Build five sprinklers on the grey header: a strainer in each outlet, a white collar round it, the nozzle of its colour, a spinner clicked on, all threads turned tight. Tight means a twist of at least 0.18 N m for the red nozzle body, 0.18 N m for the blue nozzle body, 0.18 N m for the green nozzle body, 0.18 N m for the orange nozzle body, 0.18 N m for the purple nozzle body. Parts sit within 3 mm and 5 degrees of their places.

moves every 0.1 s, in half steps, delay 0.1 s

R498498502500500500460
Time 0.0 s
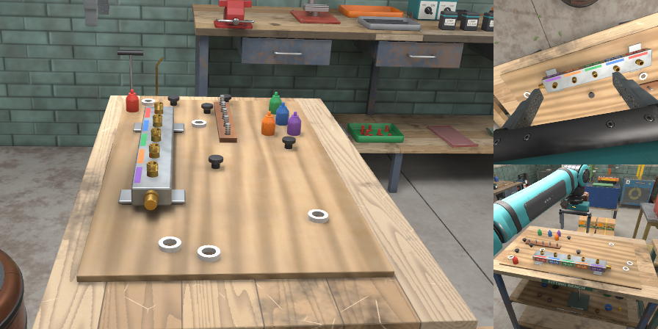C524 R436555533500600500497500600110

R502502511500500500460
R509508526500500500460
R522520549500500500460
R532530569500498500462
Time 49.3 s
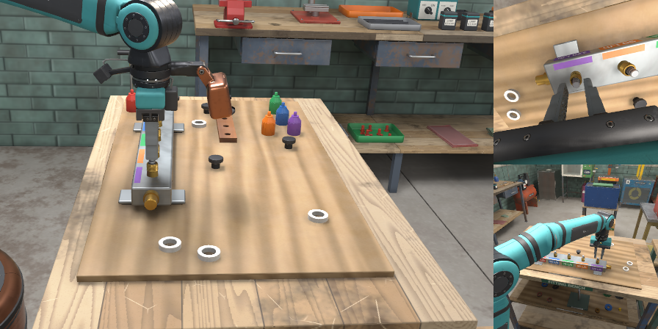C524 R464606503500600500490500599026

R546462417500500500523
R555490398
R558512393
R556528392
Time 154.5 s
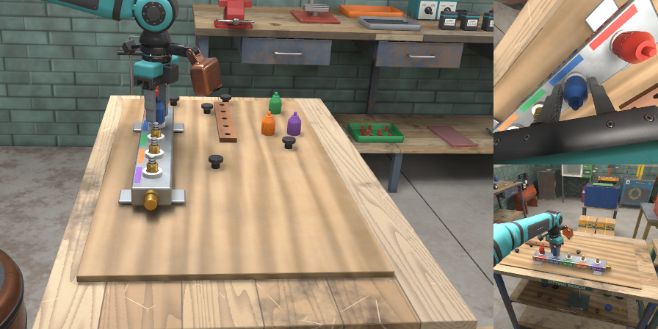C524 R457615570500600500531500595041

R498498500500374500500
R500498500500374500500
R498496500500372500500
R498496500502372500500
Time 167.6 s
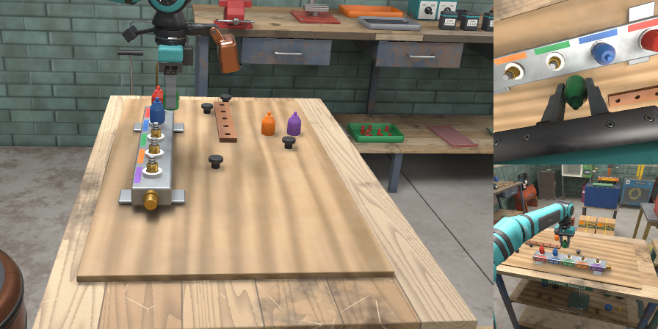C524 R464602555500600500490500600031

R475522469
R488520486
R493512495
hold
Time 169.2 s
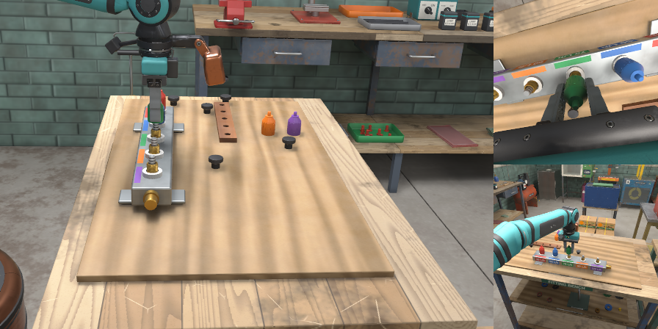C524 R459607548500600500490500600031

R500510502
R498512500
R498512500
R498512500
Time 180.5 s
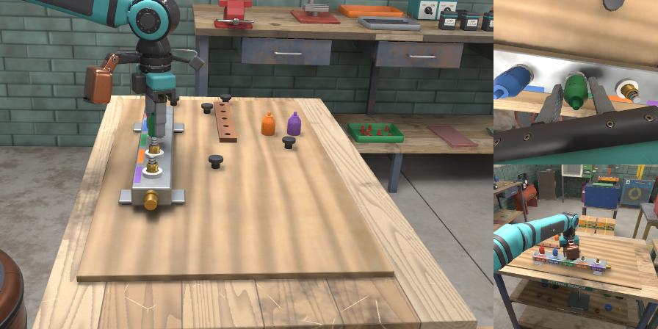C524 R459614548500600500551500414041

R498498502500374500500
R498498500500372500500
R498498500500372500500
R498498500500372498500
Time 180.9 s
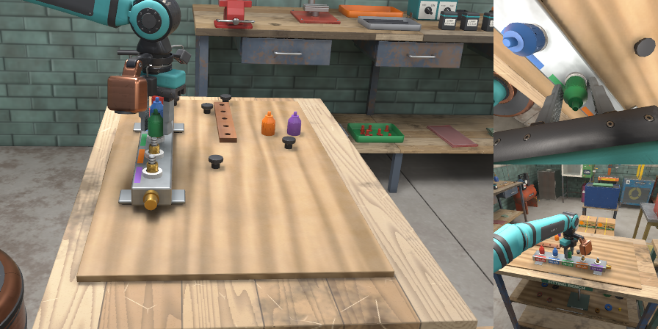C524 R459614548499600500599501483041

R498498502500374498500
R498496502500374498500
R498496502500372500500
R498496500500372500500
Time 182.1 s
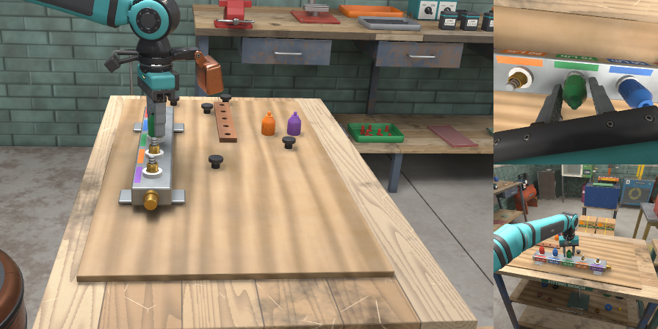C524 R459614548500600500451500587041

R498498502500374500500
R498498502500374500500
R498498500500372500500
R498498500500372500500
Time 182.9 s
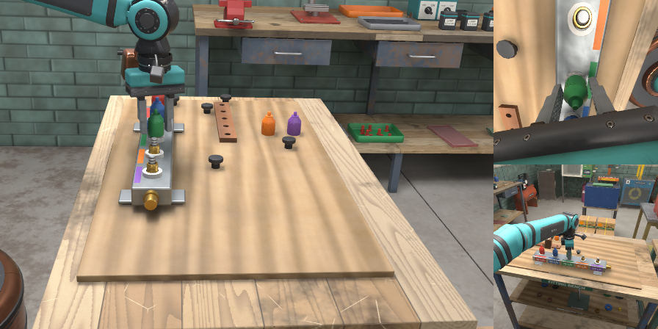C524 R459614548500600500413500451041

R498498500500400500500
R496498499500442500500
hold
R498498502500496500484
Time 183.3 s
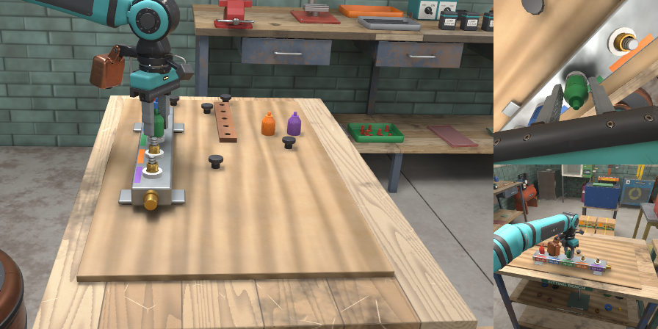C524 R459614548500600500458500409041

hold
hold
hold
hold
R500498502500528500500
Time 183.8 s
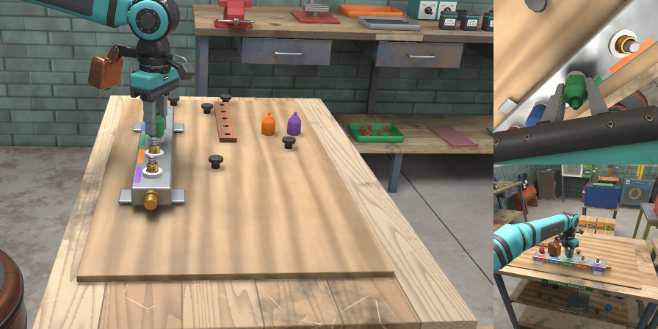C524 R459614548500600500459500409031

R500498502500572500500
R500498502500612500500
R500498502500630500500
R500498502500634500500
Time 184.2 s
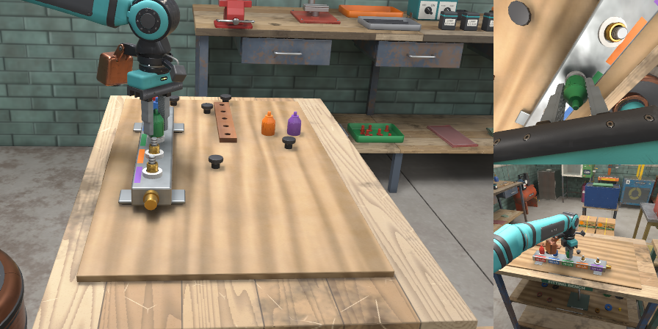C524 R459614548500600500431500428031

R500498502500634500500
R498498502500636500500
R498498502500636500500
R498498502500636500500
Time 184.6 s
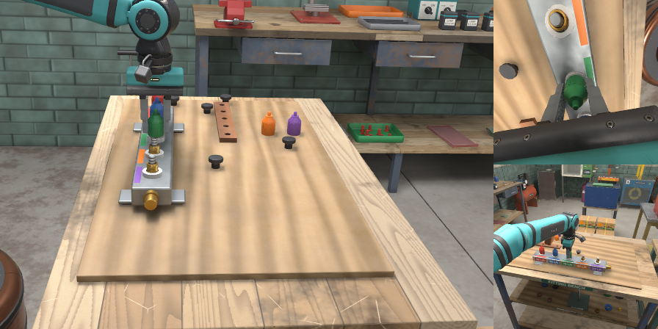C524 R459614548500600500401500512031

R498498502500634500500
R498498502500634500500
R498498502500634500500
R498498502500634500500
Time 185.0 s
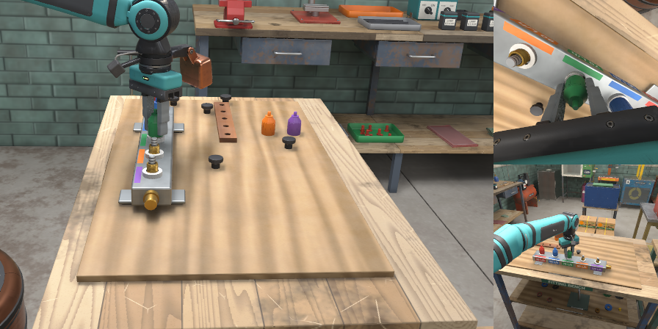C524 R459614548500600500433500575031

R498498502500634500500
R498498502500634500500
R498498502500634500500
R498498502500634500500
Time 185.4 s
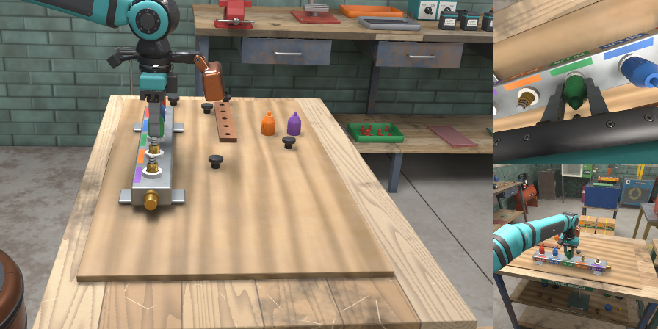C524 R459614548500600500520500598031

R498498502500632500500
R500498502500632500500
R500498502500634500500
R500498502500634500500
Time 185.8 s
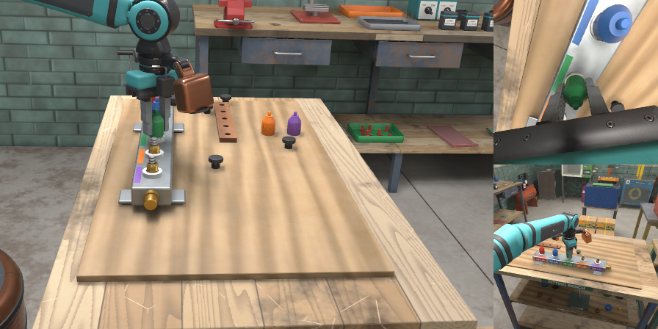C524 R459614548500600500579500561031

R500498502500634500500
R500498502500634500500
R500498502500634500500
R500498502500634500500
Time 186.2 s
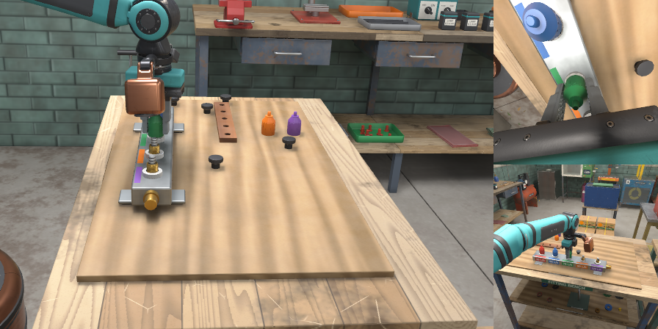C524 R459614548500600500599500483031

R500498502500634500500
R500498502500634500500
R500498502500632500500
R500498502500604500500
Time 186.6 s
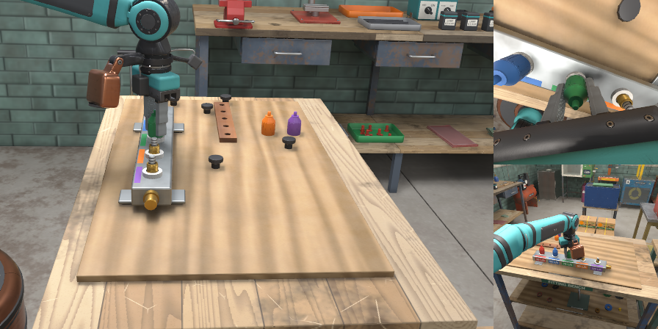C524 R459614548500600500546500411031

R500496502500560500500
R500496502500524500500
hold
hold
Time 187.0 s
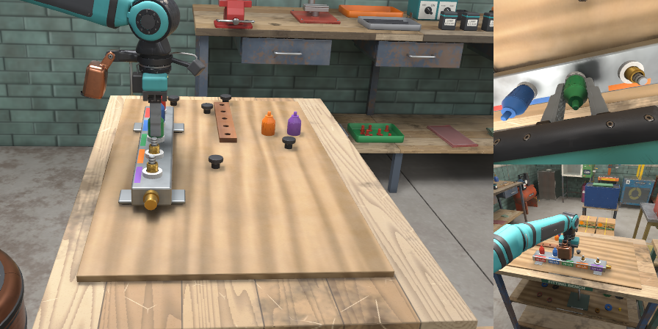C524 R459614548500600500511500401031

R498498502500500500500
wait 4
R498498502500500500500
hold
hold
hold
R498498502500500500510
hold
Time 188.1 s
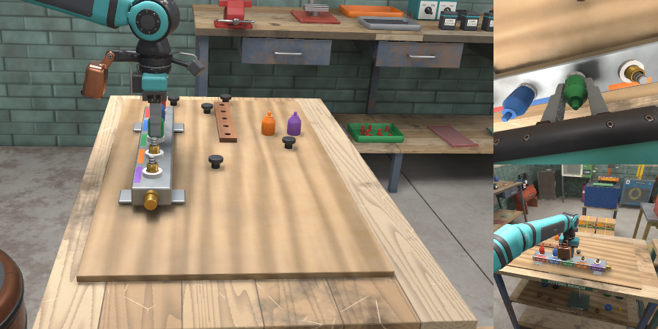C524 R459614548500600500510500400033

hold
hold
R498496500500488500500
R500496500500450500500
R500496500500414500500
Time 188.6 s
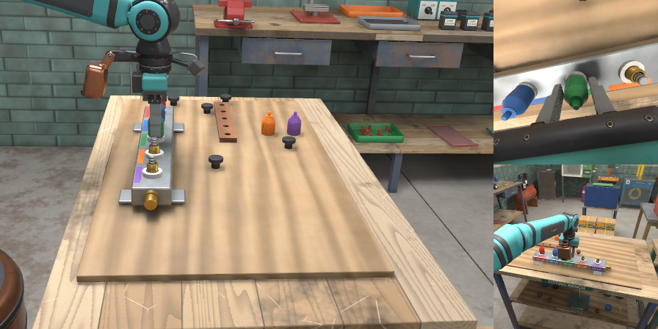C524 R459614548500600500514500401041

R500498502500388500500
R498498502500378500500
R498498502500374498500
R498498500500372498500
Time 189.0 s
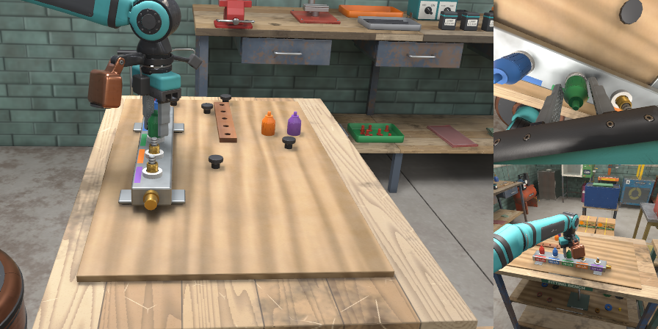C524 R459614548499600500572501431041

R498498500500372498500
R498498502498372500500
R498498502498372500500
R498496502500372500500
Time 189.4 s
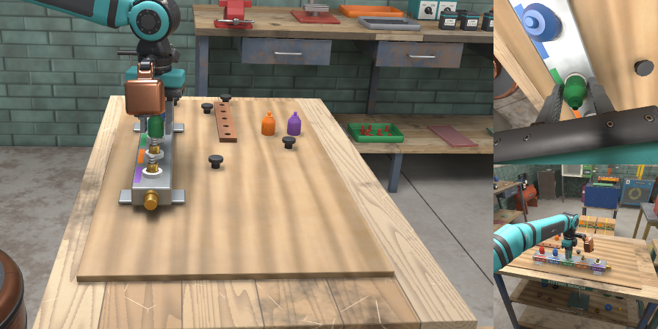C524 R459614548500600500599501513041

R498496500500372498500
R498498500500374498500
R498498500500374498500
R498498502500374500500
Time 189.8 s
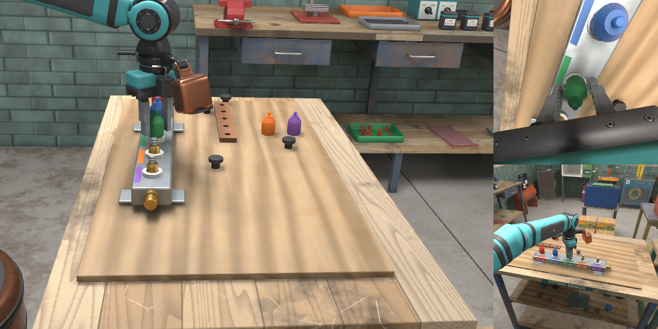C524 R459614548500600500569500573041

R498498502500372500500
R498498502500372500500
R498496500500372500500
R498496500502372500500
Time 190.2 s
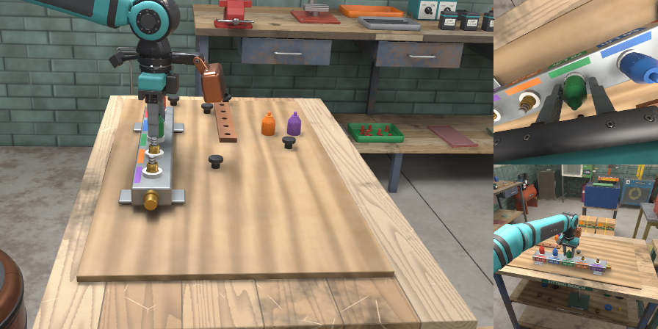C524 R459614548500600500497500600041

R498496500502372500500
R498498500502372500500
R498498500500374500500
R498498502500374500500
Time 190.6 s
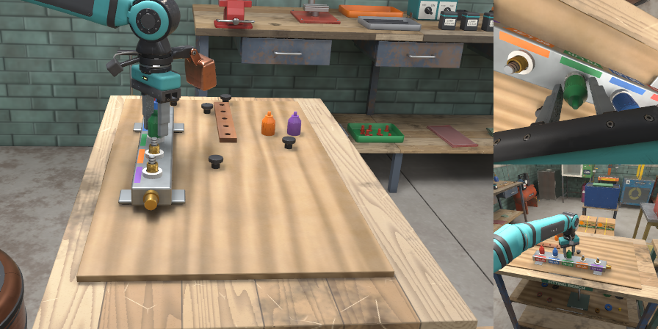C524 R459614548500600500421500561041

R500498502500374500500
R500498502500372500500
R498498500500372500500
R498498500500372500500
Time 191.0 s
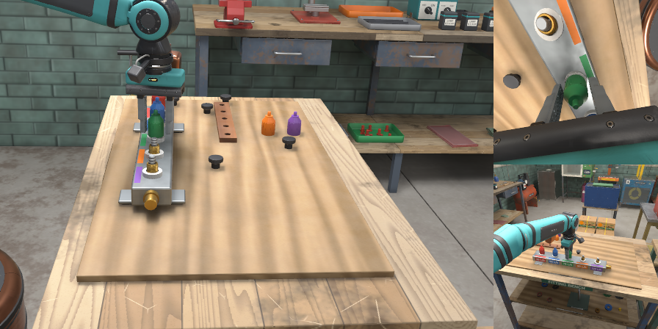C524 R459614548500600500400500497041

R498498500500372500500
R498498502500380500500
R498498502500416502500
hold
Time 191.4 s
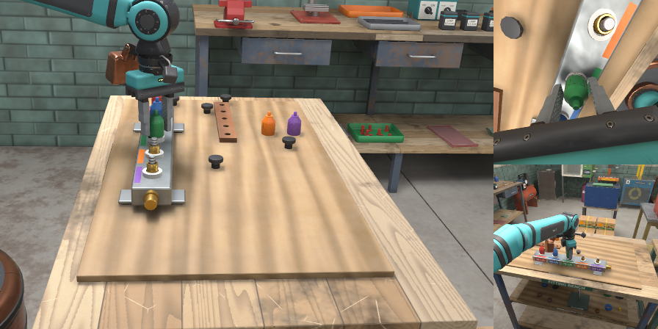C524 R459615548501600500429500429041

hold
R498496500500498500485
R498496500
hold
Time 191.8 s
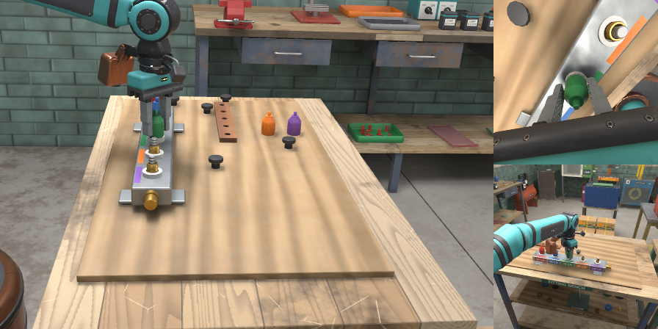C524 R459614548500600500437500422031

hold
R500498502500508500500
R500498502500546500500
R500498502500586500500
R500498502500618500500
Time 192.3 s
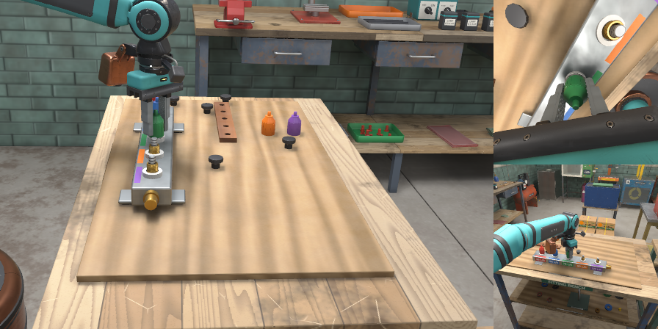C524 R459614548500600500432500427031

R500498502500628500500
R500498502500630500500
R500498502500630500500
R498498502500630500500
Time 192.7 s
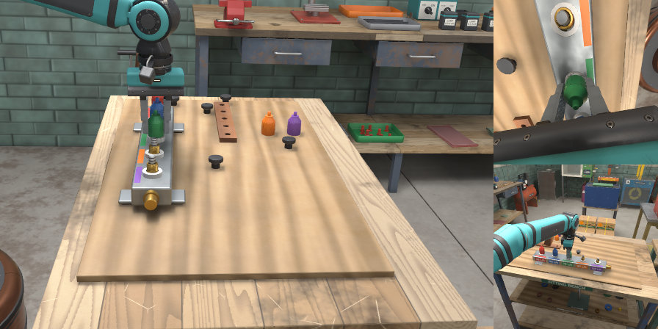C524 R459614548500600500400500492031

R498498502500630500500
R498498502500630500500
R498498502500630500500
R498498502500630500500
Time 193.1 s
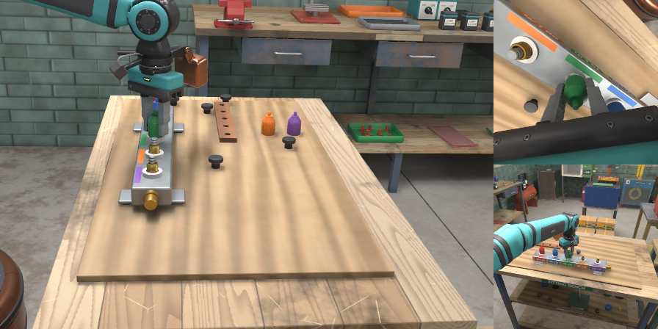C524 R459615548500600500425500566031

R498498502500630500500
R498498502500628500500
R498498502500628500500
R498498502500628500500
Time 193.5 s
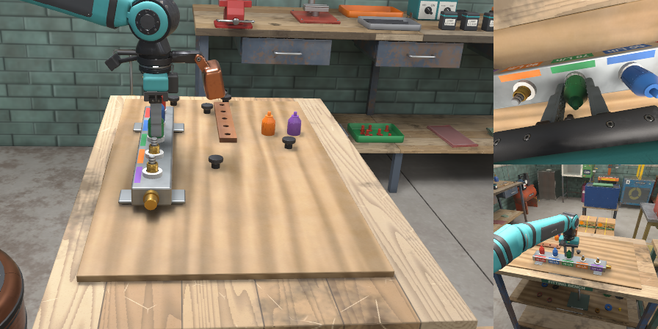C524 R459615548500600500494500600031

R498498502500630500500
R498498502500630502500
R498498502500630502500
R498498502500628500500
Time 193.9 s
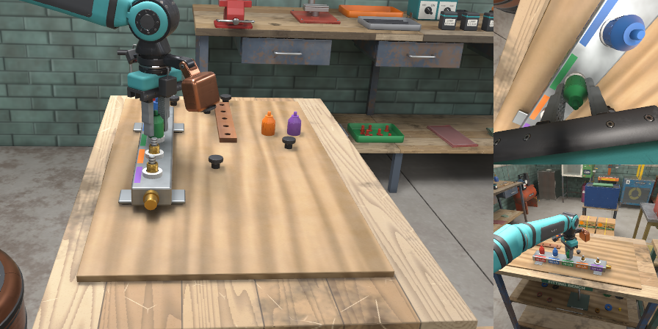C524 R459615548500600500574500567031

R498498502500628500500
R498498502500628500500
R498498502500630500500
R498498502500630500500
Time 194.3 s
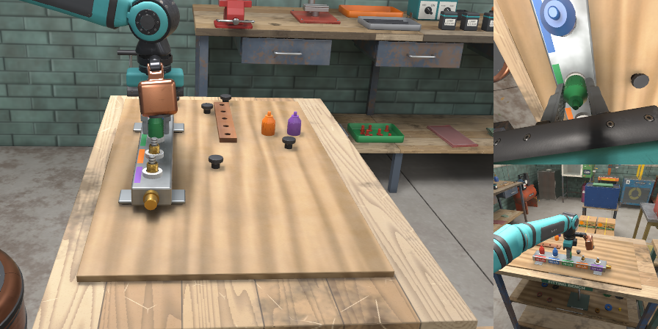C524 R459615548500600500600500494031

R500498502500626500500
R500498502500614500500
R500498502500596500500
R500498502500576500500
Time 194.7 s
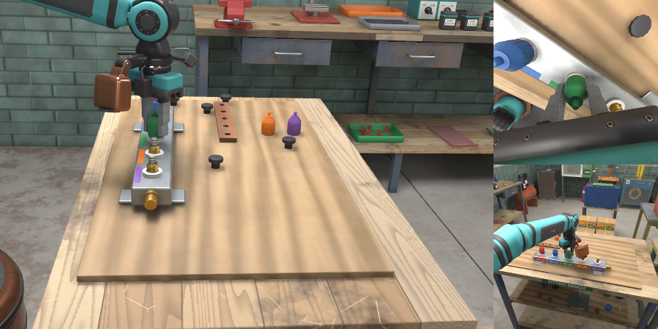C524 R459615548500600500569500428031

R500498502500558500500
R498498502500542500500
R498498502500532500500
hold
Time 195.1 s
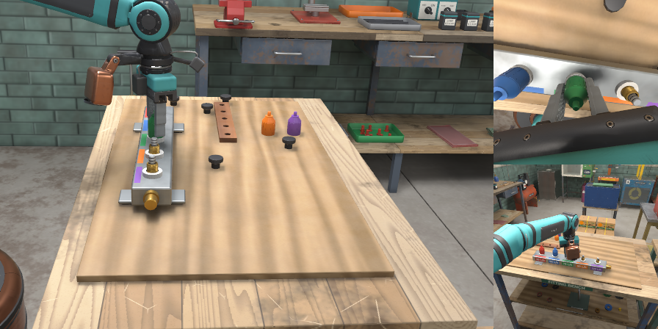C524 R459615548500600500542500409031

hold
hold
hold
R496496501500504500514
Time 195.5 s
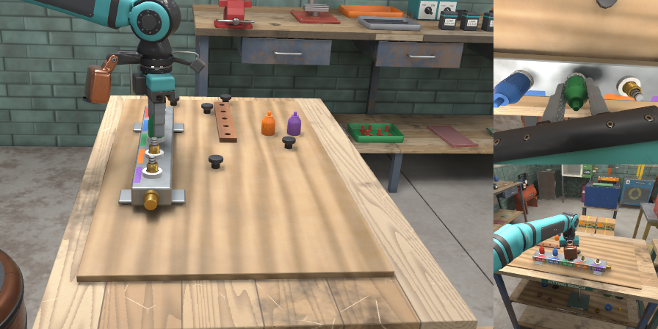C524 R459615548500600500537500407031

hold
hold
hold
R500490500500492500500
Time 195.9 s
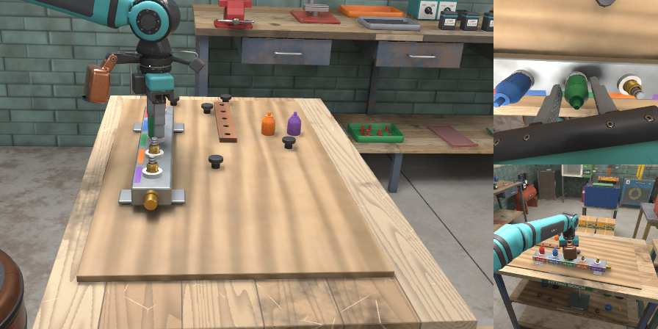C524 R459615548500600500536500407045

R504476503500478500500
R516464515500458500500
R535462531500440500500
R559466547500422500500
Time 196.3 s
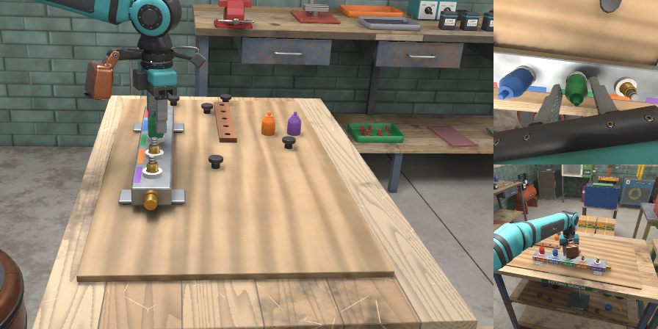C524 R460611549500600500546500411045

R574472560500408500500
R583478568500400498500
R585484570500398498500
R585488570502398498500
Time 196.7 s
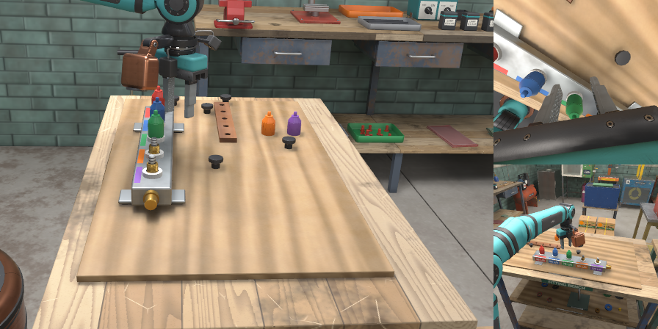C524 R472606558499600500585500447045

R587490571502396500500
R587494571500396500500
R587498571500396498500
R587500571500398498500
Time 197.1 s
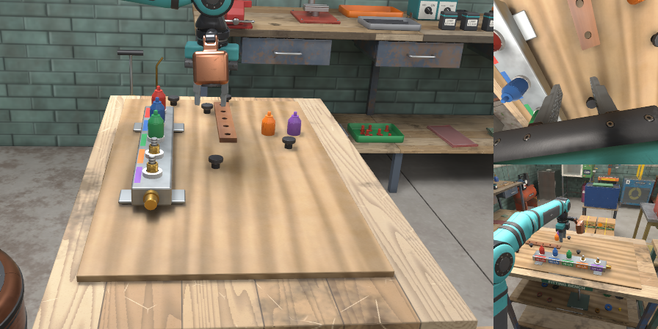C524 R488605570499600500600501508045

R587502569502398498500
R587506569502398498500
R585510568502396500500
R582514566500396498500
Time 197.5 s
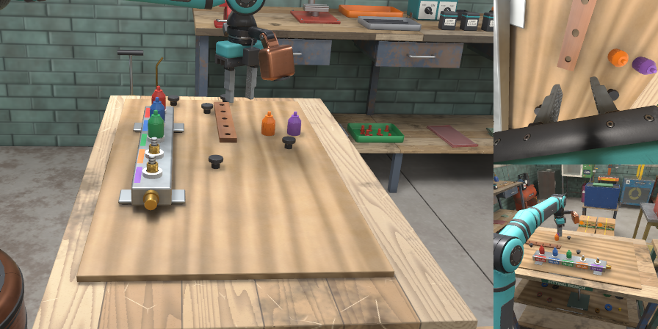C524 R504606583500600500576501565045

R572518560500396498500
R557524547500406498500
R539528533502420500500
R523528518502438500500
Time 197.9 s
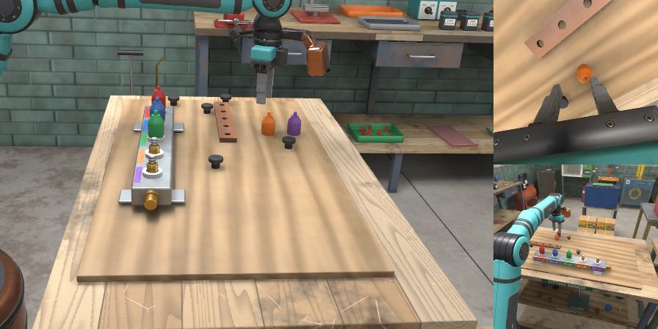C524 R518610594500600499516501599045

R511520508502458500500
R502510500500476498500
hold
R496498499500496498500
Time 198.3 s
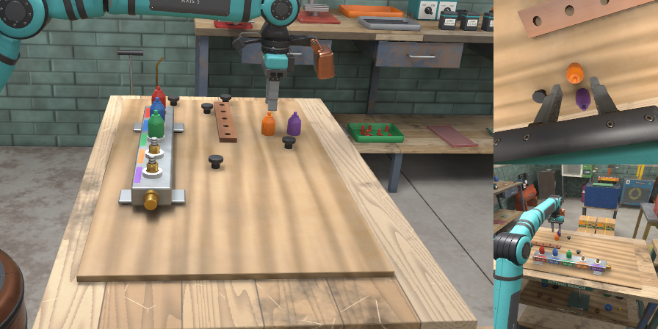C524 R521614596500600500492500600045

R498498500
hold
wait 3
R498496498
hold
